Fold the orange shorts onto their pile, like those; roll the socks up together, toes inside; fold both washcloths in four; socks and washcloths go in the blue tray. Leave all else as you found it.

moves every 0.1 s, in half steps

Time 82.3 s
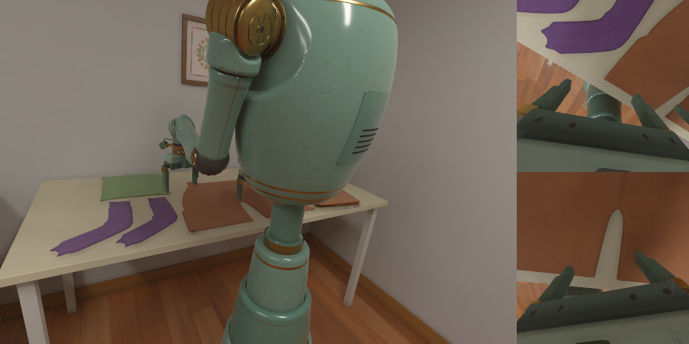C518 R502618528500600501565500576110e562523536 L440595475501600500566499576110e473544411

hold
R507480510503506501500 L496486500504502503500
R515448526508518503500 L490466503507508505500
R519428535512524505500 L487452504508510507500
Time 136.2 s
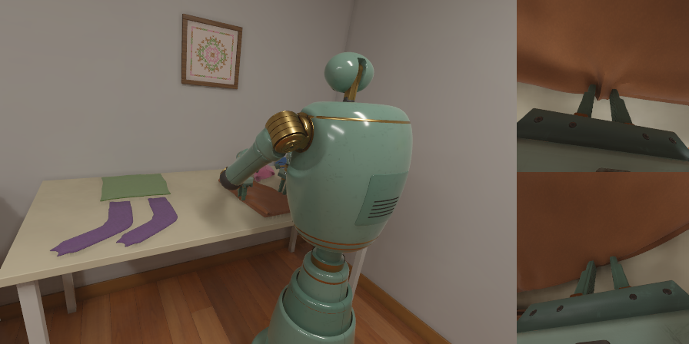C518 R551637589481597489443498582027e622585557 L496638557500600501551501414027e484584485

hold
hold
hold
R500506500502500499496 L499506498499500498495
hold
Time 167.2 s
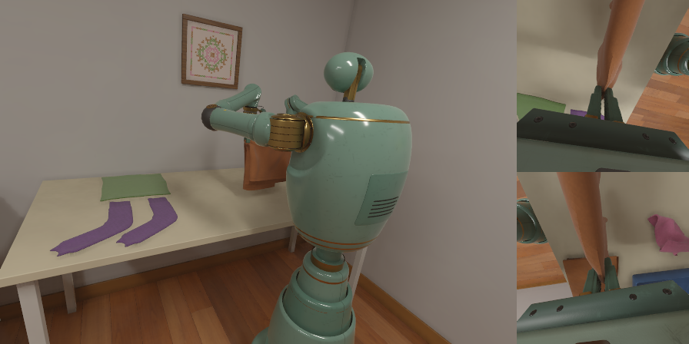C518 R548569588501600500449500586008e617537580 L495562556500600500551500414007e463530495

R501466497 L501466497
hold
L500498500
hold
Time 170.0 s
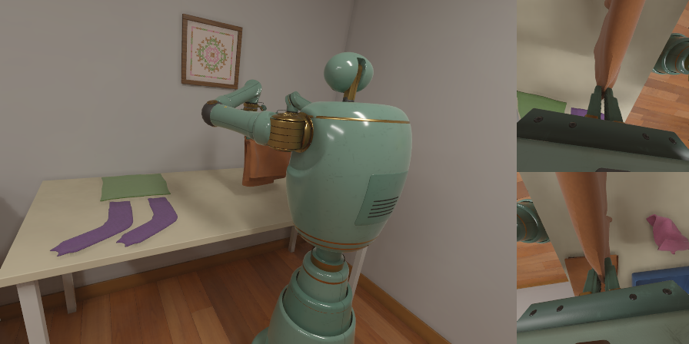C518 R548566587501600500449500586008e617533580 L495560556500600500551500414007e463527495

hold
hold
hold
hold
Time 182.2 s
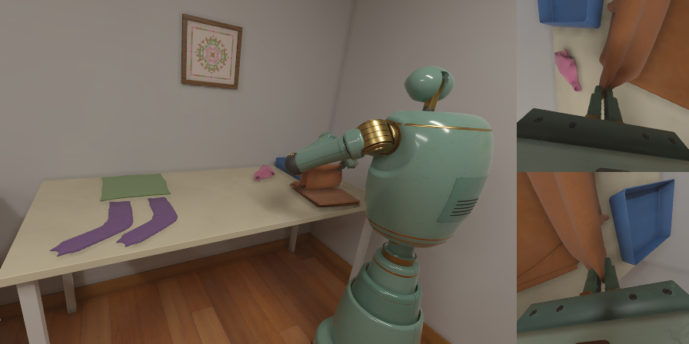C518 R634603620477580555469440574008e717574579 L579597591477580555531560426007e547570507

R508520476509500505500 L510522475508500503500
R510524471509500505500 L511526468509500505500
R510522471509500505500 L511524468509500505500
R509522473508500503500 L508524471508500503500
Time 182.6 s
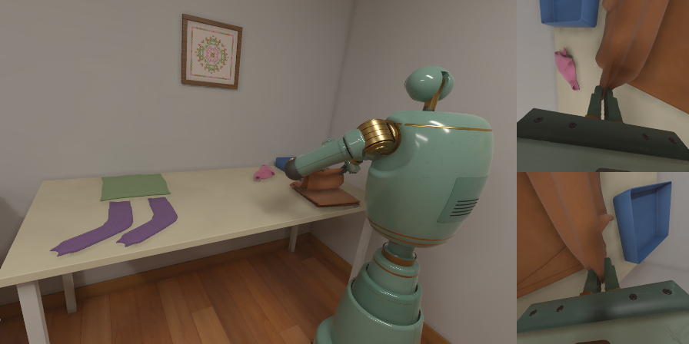C518 R636608614474576560471435570008e721578575 L581602585475576560530565430007e546574501

R509524473508500503500 L508526471508500503500
R510524471509500505500 L510526471509500505500
R510522471509500505500 L510524471509500505500
R511524472508500503500 L512524470509500505500
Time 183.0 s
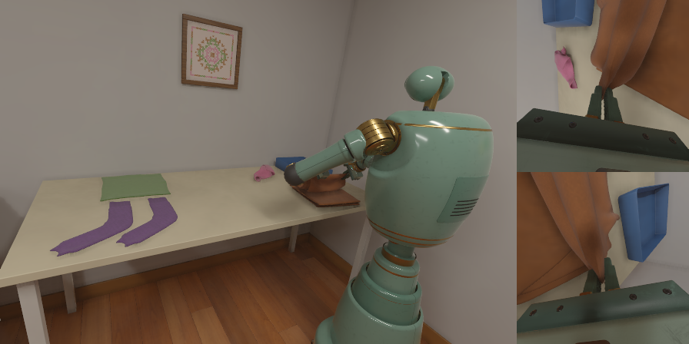C518 R638613608472571565472430565008e725582571 L583608579473571565528570434007e546578494

R511524472508500503500 L509526469509500505500
R510522471509500505500 L510522471508500503500
R510520471509500505500 L514520469508500503500
R512520470508500503500 L514520469509500505500
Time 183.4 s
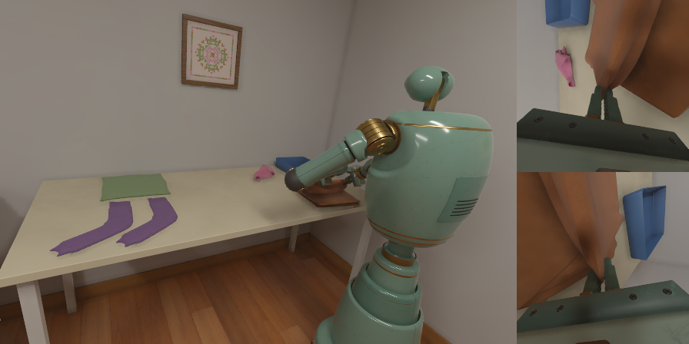C518 R640618602470566569474425561008e729586567 L586613573471566569526575439006e546581488

R513518471508500503500 L512522470509500505500
R513518471509500505500 L512520470508498503500
R515518471509500505500 L513520467508498503500
R514518469509500505500 L514520469509500505500
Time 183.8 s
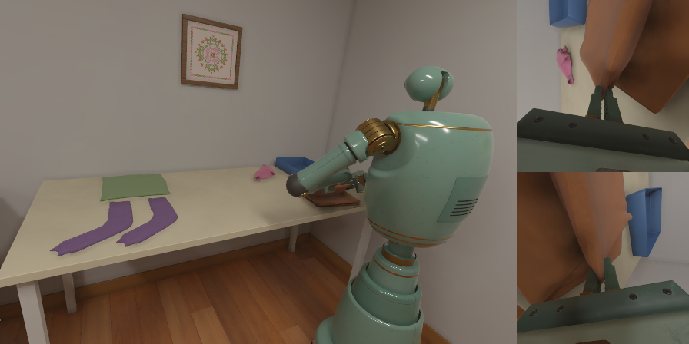C518 R643622597469561572476421557008e733589562 L588617567469562572525579443006e548584482

R512518470511500504500 L514520469509500505500
R513516471511500504500 L514518469509500505500
R513512471509500505500 L512516470511500504500
R513510471511500504500e511506486 L512514470512500505500
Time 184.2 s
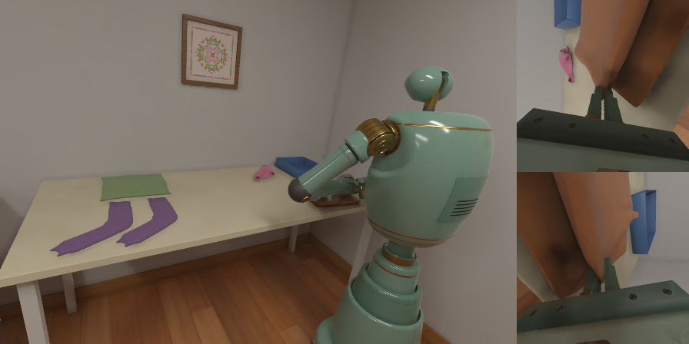C518 R645626590467555577478417551008e736591557 L591622560468556577522583449006e549587477

R511510472511500504500 L513514471509500505500
R507506483 L507508483505500502500
L502500495503500501500
hold
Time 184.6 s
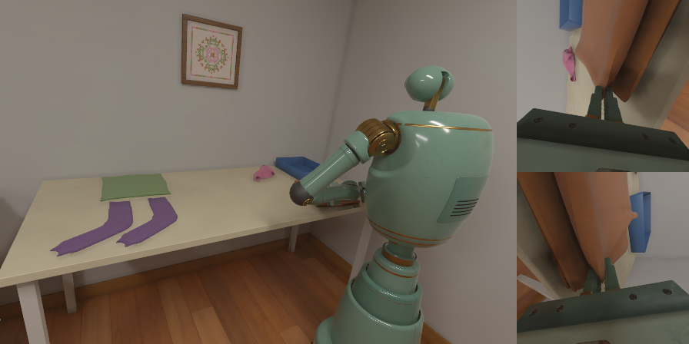C518 R647627586466550580480413546008e737592555 L593624556466550580520586454006e550588474

hold
hold
hold
L500500500
hold
L500500500
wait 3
R503504496 L503504496
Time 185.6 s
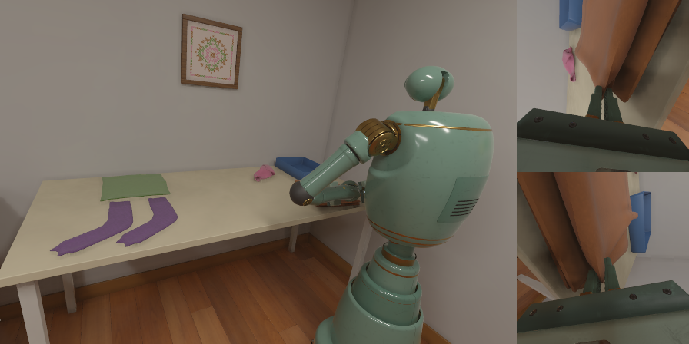C518 R647627586466550580480414546008e737592555 L593624556466550580520586454006e550588474

R505508491 L505508491
R505512488500500500500 L504510489
R507514488500500500507 L505508491500500500508
R505512488497500499500 L504502494
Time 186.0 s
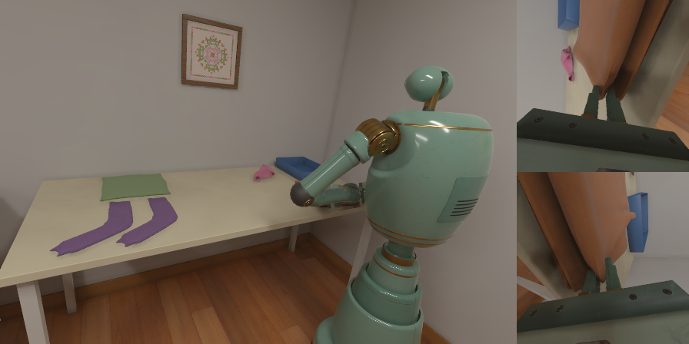C518 R647628586465547581481412544012e737592555 L594626554466550580520586454014e551589473

R505510488495500498517 L501496497500500500514
R505508488 L500492500
R509516487 L499492498
R522516489 L494492492
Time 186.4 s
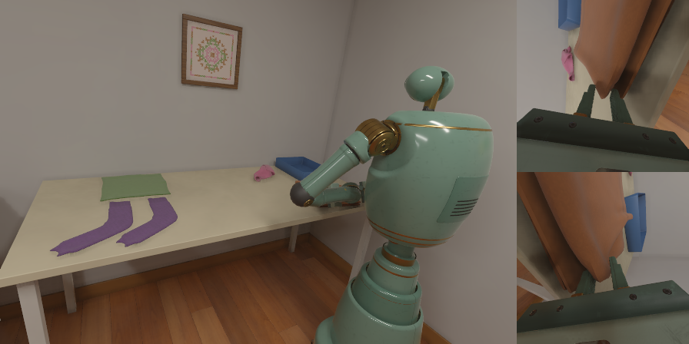C518 R647626586465547581482412543024e737592554 L594625554467550580520586454028e551589472

R538514490493498495505 L488494484
R547514495493500495500 L485496478
R548514499 L486496480
R547514501 L484498481e483482488
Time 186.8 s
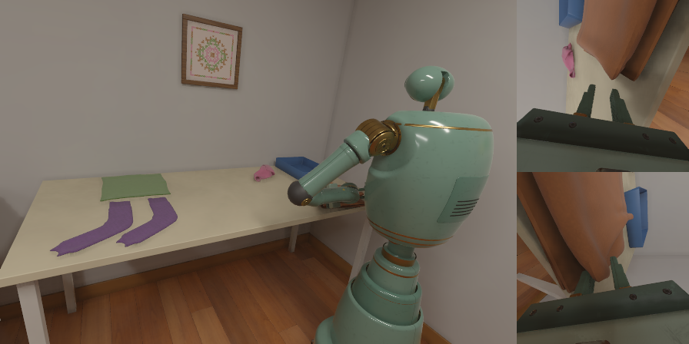C518 R655626584465548580482412545027e744589554 L590624549467550580520586454028e548586469

R548514503 L484498481501500502503
R548512503e536474505 L484496481
R545508505496502495506 L487494482497498499503
R529496508487502491500 L488484495488498495500
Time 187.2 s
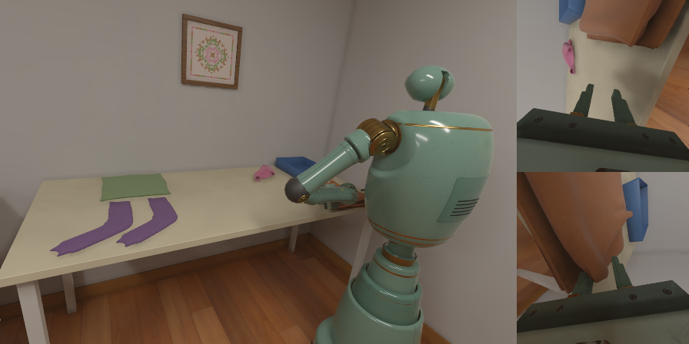C518 R663625585465550579481413546032e752584555 L586623545466552579521586452034e544582465

R514484511476502487506 L494470505478500491504
R502470513473502486500 L496464511475500490500
R496462511473500486503 L496462511474500488503
R495460509472500489500 L495462509472500489500
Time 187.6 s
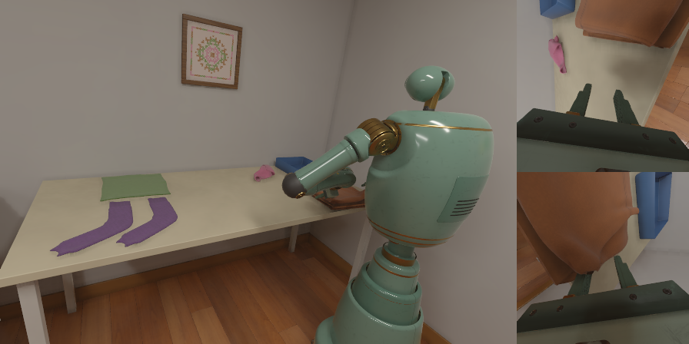C518 R664619588471568567473427563041e752581559 L585615547471568567527573437041e541579468

R495462509472500489504 L495462509473500491504
R495462509474500488500 L497464508474500488500e493488539
R494464510474500488500 L496466511474500488500e492484546
R485468514471500487500 L494470523472500489500
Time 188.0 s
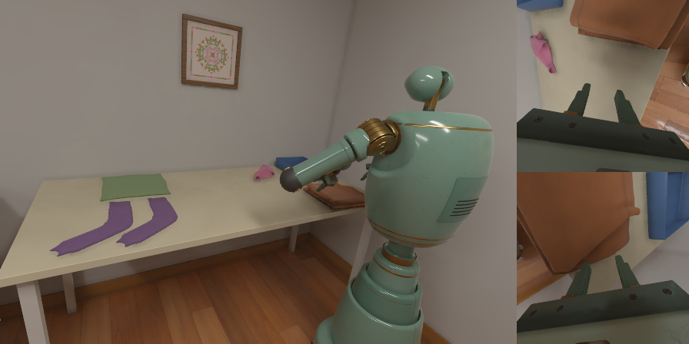C518 R662611590478582552467443576045e747578565 L584607550478582552532557424045e540577476

R477468520471500487500 L492474538470500488500
R471470523471500487500 L492478542469500486500
R471470523470500488500 L490478543469500486500
R470468521469500486500 L492476542471500487500
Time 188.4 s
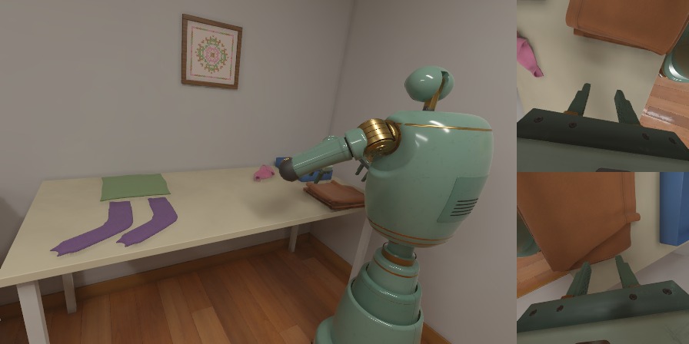C518 R657605594485592535463462585045e735574575 L582603558485593535536538415045e540571491

R472468520469500486500 L493474541471500487500
R472468520470500488500 L492474542470500488500
R472468520470500488500 L492474542470500488500
R472466520471500487500 L492474542471500485500
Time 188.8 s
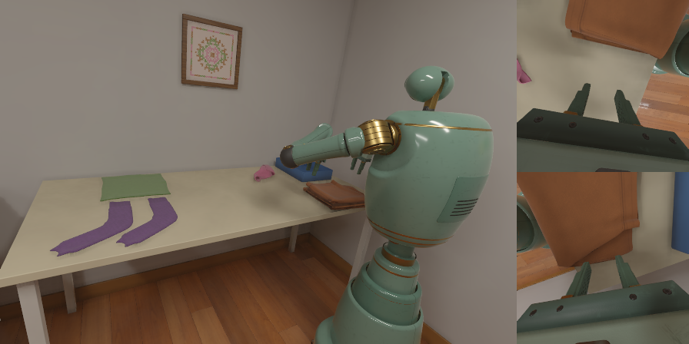C518 R650597600496599510461489591045e723564584 L580597569495599510539511409045e541562505

R474466519474500488500 L493472539473500486500
R484478512483500493500 L495482522483500493500
R495492503
hold
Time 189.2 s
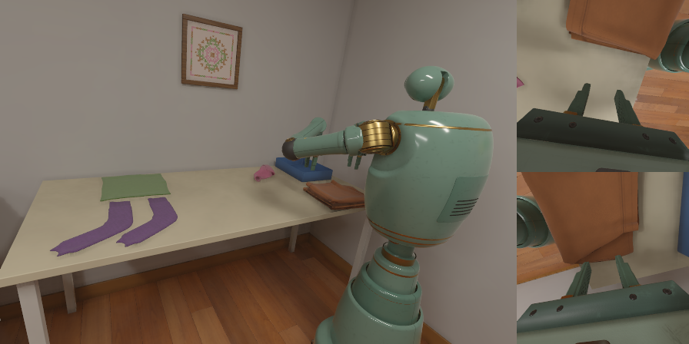C518 R647594602501600500460500592045e716557588 L579594573500600499539499408045e543556513

hold
L500500500
hold
hold
R500500500
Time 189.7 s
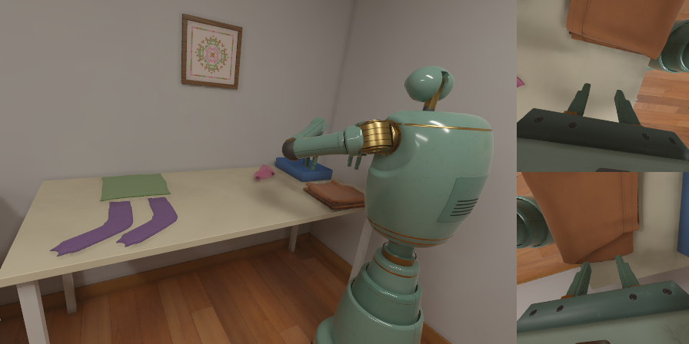C518 R647594602500600500460500592045e716557588 L579594573500600500539500408045e543556513

hold
hold
R502500499
hold
R509504500500502500495 L517504494500500500495
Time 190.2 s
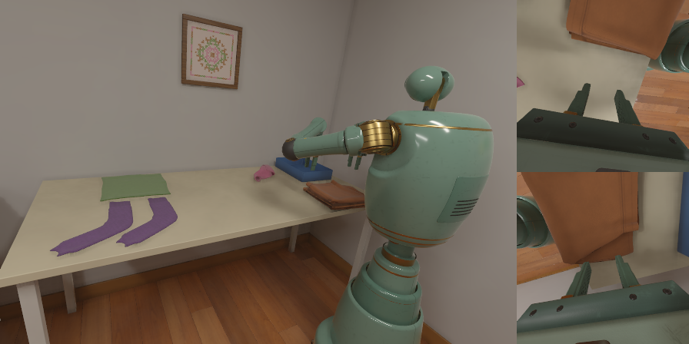C518 R647594602500600500461500592045e716557588 L580594573500600500539500408045e543556513

R520514504 L548514483500498500500
R530520507500504500490 L569520477500496500494e519520511
R535522507 L575520476500496500500
R535522507500504500495 L574522475500496500495
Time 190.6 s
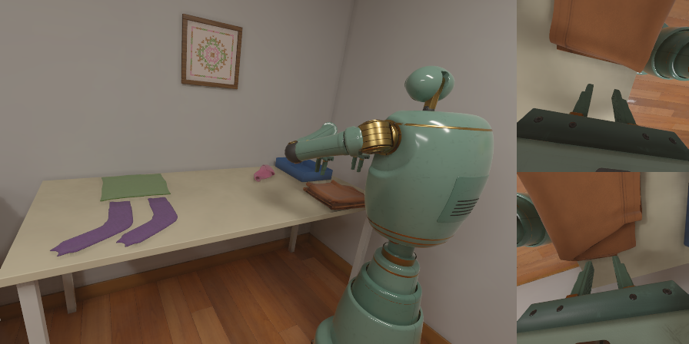C518 R654599604500600500463500593030e721560587 L594598568500600500542500409030e547559515

R532522506500504500500 L573522475
R532522506500504500495 L574522475501496497495
R535522507500504500500e528520484 L574522475
R533520508500504500495 L574522475500496500495
